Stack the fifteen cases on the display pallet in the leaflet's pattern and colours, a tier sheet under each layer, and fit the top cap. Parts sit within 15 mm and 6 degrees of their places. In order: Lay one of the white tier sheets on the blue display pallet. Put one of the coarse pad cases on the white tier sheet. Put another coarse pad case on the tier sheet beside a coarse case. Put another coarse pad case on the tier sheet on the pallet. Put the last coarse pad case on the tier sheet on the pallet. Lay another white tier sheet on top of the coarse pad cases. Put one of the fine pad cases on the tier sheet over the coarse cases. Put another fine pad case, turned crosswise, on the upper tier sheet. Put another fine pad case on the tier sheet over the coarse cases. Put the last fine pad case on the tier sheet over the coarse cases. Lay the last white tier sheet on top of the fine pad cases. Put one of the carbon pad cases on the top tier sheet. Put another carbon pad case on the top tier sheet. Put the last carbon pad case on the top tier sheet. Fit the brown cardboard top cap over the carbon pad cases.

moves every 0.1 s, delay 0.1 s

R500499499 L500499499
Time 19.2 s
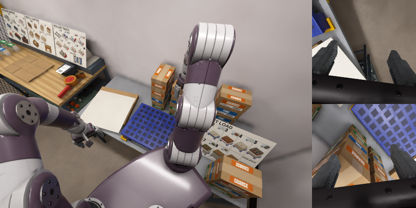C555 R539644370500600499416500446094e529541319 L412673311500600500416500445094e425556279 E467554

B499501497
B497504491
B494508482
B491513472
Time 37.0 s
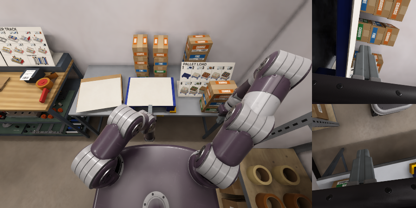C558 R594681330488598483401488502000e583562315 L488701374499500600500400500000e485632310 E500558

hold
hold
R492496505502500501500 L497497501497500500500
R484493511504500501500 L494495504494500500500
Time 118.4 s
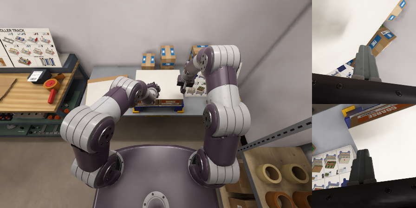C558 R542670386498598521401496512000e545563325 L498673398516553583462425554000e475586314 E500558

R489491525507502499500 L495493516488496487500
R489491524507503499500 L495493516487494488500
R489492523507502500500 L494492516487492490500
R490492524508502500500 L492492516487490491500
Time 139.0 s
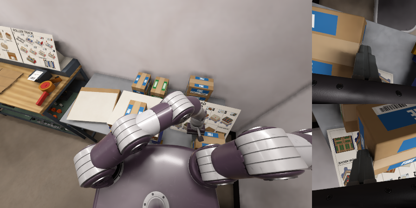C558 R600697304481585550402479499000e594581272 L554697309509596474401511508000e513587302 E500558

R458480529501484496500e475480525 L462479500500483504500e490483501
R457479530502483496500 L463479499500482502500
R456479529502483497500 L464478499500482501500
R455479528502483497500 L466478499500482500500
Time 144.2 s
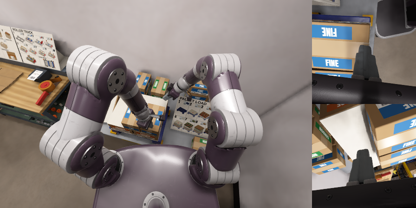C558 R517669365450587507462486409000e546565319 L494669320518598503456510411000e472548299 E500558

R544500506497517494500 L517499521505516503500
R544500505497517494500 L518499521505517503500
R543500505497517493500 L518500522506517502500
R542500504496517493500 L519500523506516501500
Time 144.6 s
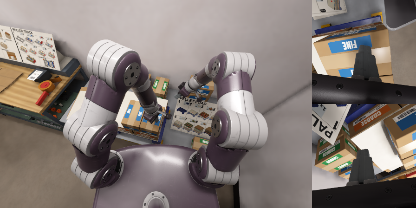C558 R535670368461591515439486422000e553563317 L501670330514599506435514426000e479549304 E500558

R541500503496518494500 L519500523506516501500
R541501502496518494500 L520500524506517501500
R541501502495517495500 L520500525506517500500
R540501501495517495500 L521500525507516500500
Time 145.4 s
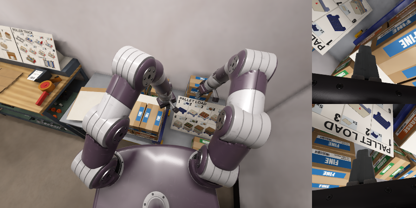C558 R570670370482597516407488464000e565563318 L520671353518597515407522469000e487558311 E500558

R536500498493518496500 L525500528506517498500
R535501498493518497500 L526500528506517497500
R534500498494517497500 L527500529506517497500
R533500497494517498500 L528500529506518497500
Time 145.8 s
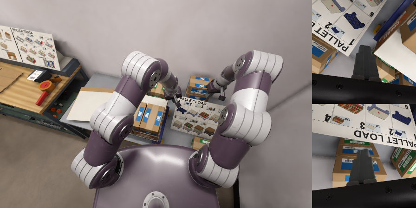C558 R585670370489599510401490491000e571565319 L532671366524595518403525496000e490566316 E500558

R531500496494517498500 L529500528506517497500
R527500497494515498500 L527500526505516496500
R523500497494513499500 L524499523505514496500
R516500498496510500500 L518499517504510497500
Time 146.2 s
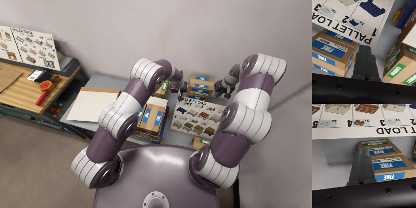C558 R597671369492600503401492514000e577569320 L543672378532593518407528522000e493576322 E500558

R510499498498507500500 L512499510502507498500
R504499498 L506498504
R500499498500501499500
L499499498501500499500
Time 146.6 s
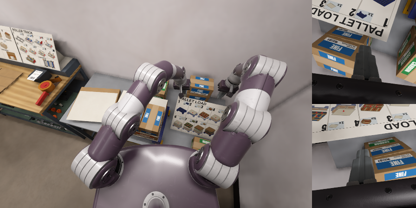C558 R600671369493600501402492521000e578570321 L547671381535592517409529528000e494580323 E500558

R499498499
L499499499
hold
hold
hold
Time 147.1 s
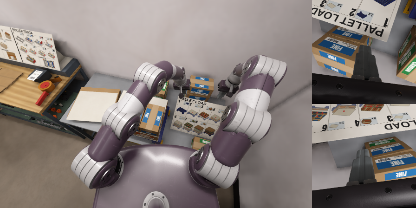C558 R601671369493600501402493521000e578570321 L547672381535592518409530528000e494580323 E500558

hold
R499499498
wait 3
B503499500
B513496500
B526492499
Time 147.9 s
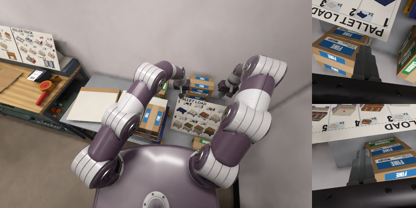C558 R601671369493600502402493521000e579570323 L547671381535592518409530528000e494580325 E500558

B537489499
B546486499
B551484499
B550484499
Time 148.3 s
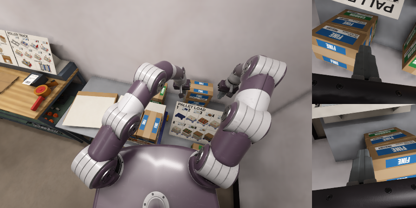C558 R601671369493600502402493521000e579571324 L547672381535592518409530528000e495580326 E500558

B546486499
B538489500
B527492500
B513496500
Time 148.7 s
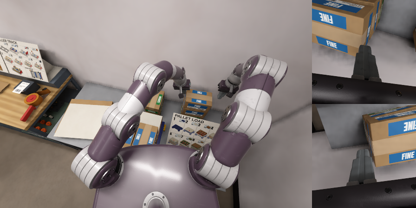C558 R600671368493600501402493521000e578570319 L547672380535592518409530528000e493579322 E500558

hold
hold
hold
hold
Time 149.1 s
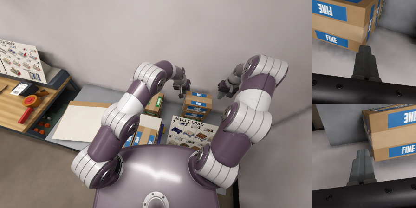C558 R601670368493600502402493521000e578570321 L547671380535592518409530528000e494579323 E500558

hold
hold
hold
hold
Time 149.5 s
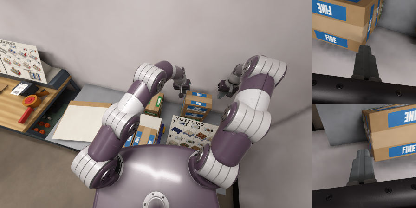C558 R600671368493600501402493521000e578570320 L547672380535592518409530528000e493580322 E500558

R498505497 L498505498
R498513497 L498513499
R499519498 L498520499
R499523498 L498524499
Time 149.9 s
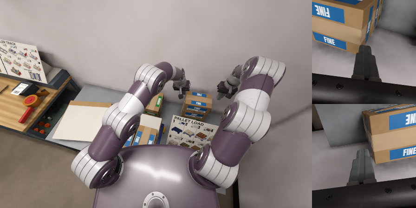C558 R600675368493600501402493521000e579573322 L547676381535592518409530528000e494583324 E500558

R499524497 L498525499
R499523497 L498524498
R499519498 L498519498
R498514499 L500513498
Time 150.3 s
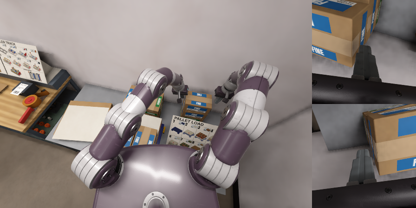C558 R600686367493600501402493521000e581580324 L547687380535592518409529528000e495590326 E500558

R494506500 L504507497
R489501501 L509501497
R487498502 L511498496
R489497501 L510497496
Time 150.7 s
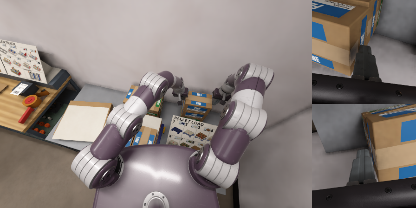C558 R597689368493600501402493521000e579581325 L549690380535592518409529528000e497593325 E500558

R493494500 L506494498
R494490499 L505488498
R495483499 L504481498
R495478499 L504477498
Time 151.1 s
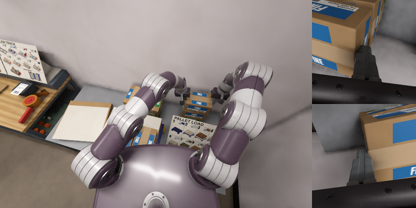C558 R596686368494600501402494521000e577577324 L551687379534592518408528528000e498590324 E500558

R494480499 L503479498
R495486499 L503484498
R495492500 L504490499
L504495499
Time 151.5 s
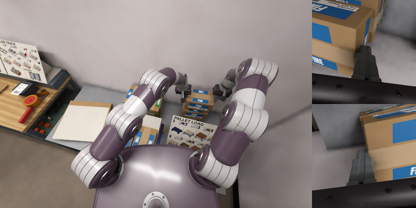C558 R596679369494600502402494521000e577573323 L551680379534592518408528528000e497586323 E500558

hold
R495499499
R494498498 L502496497
R488495496500500502500 L497493495
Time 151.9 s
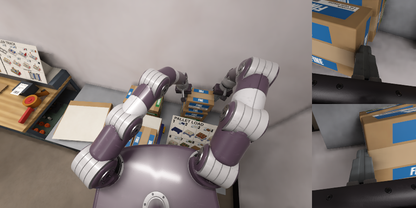C558 R596679368494600501402494521000e576573322 L551680379534592518408528528000e497586323 E500558

R481490494501500503500 L489489493
R470484490501500505500 L479482489
R461479486501500506500 L471476486
R455475483501501507500 L465473483500501499500
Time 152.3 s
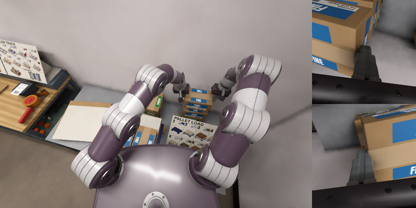C558 R588674365491600502403491521000e571566319 L543675376534592518408529528000e491575321 E500558

R451472482501501508500 L461471481
R450473481501500508500 L460471481499502499500
R449475481501500508500 L459473481
R448479481501500509500 L458479480
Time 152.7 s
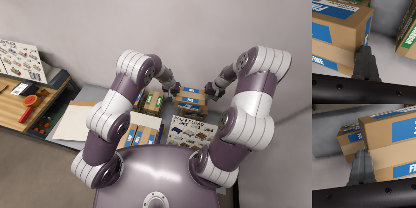C558 R570663358484599505404483522000e563554310 L525663369535592518409529529000e480559315 E500558

R446484480501500509500 L456484479
R445490480501500509500 L455489479499501499500
R444493479501500509500 L454493478
R444495479502500509500 L453496478499501499500
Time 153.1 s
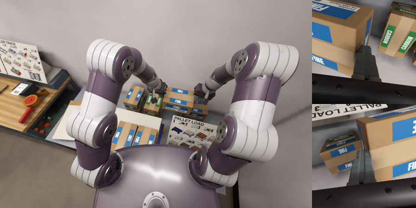C558 R550658350475596507406474522000e554548303 L505657362535592518409529530000e468550309 E500558

R444496478502500509500 L453496477
R445496479501500509500 L454496477499502499500e475490489
R447496480501500509500 L457497478e477491490
R453497482501500509500 L462498481e480493492
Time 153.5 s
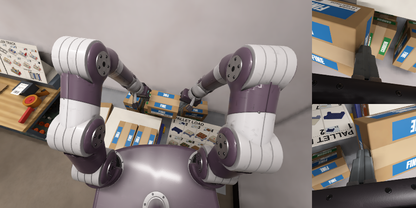C558 R528657341466593510409464522000e547546296 L484656353536592517410529531000e457546304 E500558

R458497484501500508500 L468499482
R462500486501500507500 L472501484
R465505487500500507500 L475506485499501499500
R472514491500500506500 L482516488
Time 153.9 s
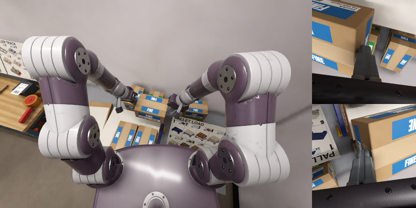C558 R512657334459590512412457522000e542547292 L468656347535592517409529531000e449544302 E500558

R481524494 L489526490
R489530497 L497532493
R494532499 L503534496
R496533500 L505535496
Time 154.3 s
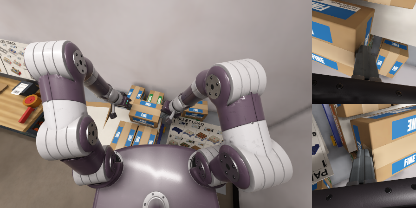C558 R507669332456589511414455523000e539556297 L463668345535592517410529531000e446553309 E500558

R496532500 L505533494
R496525500 L504526494
R496516500 L504519494
R496507500 L504510495
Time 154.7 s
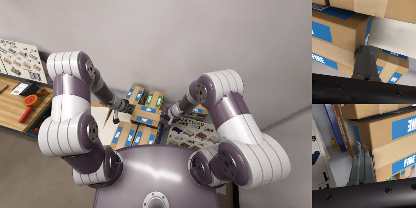C558 R507682331456589511414455523000e538566301 L462681345535592517409529531000e445563313 E500558

R496501501 L505503496
hold
hold
R498499501502499502500 L506502494500500498500
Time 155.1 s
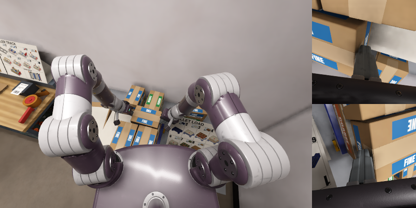C558 R507683331456589511414455523000e538567301 L462682345535592518409528531000e445563313 E500558

R499500501503498502500 L507504493500499498500
R498502501 L507506494
R497504501 L505506495
R498502502 L502504497
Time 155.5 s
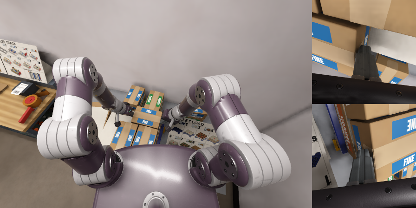C558 R507684331456589511414454521000e539569301 L463684344535592519409528530000e445566313 E500558

R500499501 L499501498
R503498499 L496499499
R505497498 L495497499500500499500
R504490499 L496490499
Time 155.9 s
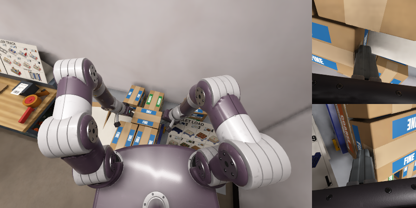C558 R508685331455588512414453520000e540569300 L462685344536592518409529531000e444566313 E500558

R502481500 L498481500
R501472501 L500472503
R501468505500501499500 L501469507501501500500
R502474514499502498500 L504475517502502501500
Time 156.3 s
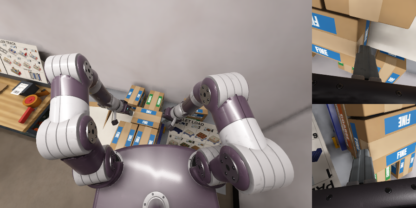C558 R509676332455588513414453520000e541560297 L461676345536591519409529531000e444557310 E500558

R503484524498503497500 L508484528503503502500
R503494534498505495500 L511493540505504502500
R503500541498506494500 L513499548506505503500
R503505543498506495500 L514504551506505503500
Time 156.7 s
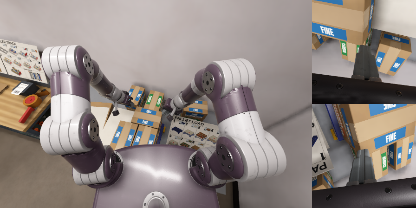C558 R510670344461591513413459527000e539557306 L464670359534591522410525537000e448557315 E500558

R503509543498507495500 L514508550507504502500
R503513541498507494500 L514513548507504502500
R503517540499506494500 L513517547507504502500
R503521540499506495500 L513520546507504502500
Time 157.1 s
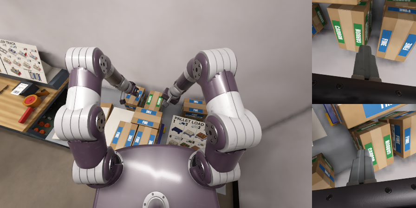C558 R512675362470595512413468536000e536563320 L470675380532591527412518545000e452568326 E500558

R503522540498506495500 L513521546508504501500
R502522541498506495500 L513521546508504501500
R502522540498507495500 L513521545507504501500
R502520537498506496500 L512520541507503501500
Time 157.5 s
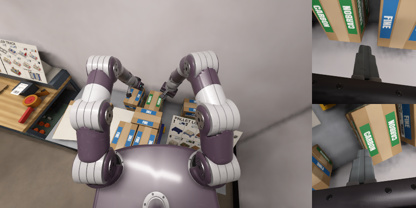C558 R513685380479597510414476545000e533577332 L476685400532589533415511552000e456584335 E500558

R502518532499505496500 L510517536507503501500
R502513523500504497500 L508512526
R501508515500502498500 L505507516504501500500
R500502507 L502503508
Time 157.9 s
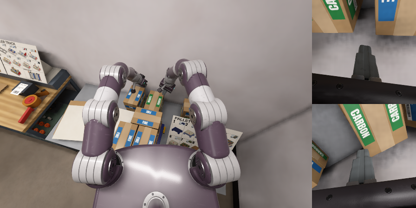C558 R514692392485598509416483552000e532589337 L480692413532587537417507556000e457597339 E500558

hold
L500499499
hold
R500500499
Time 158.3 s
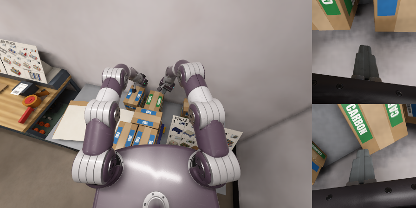C558 R514693394485599509416483552000e532590337 L480692415532586539417506556000e458598340 E500558

hold
R501500499 L501499498
hold
hold
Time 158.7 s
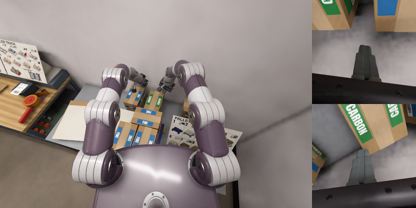C558 R514693394485599509416483552000e532590337 L480693415532586539417506556000e458598339 E500558

hold
B500500505
B500500518
B500500536
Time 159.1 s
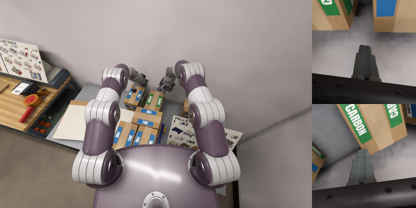C558 R514693394485598509416483552000e532590337 L480693415532586539417506556000e457598339 E500558

B500501550
B500501558
B500501559
B500501553
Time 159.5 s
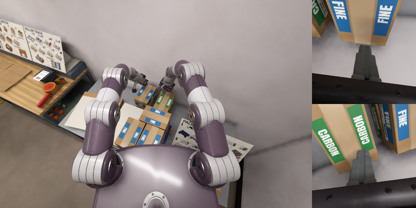C558 R514693394486599509416483552000e533590337 L480693415532586539417506556000e458598339 E500558

B500500539
B500500520
hold
hold
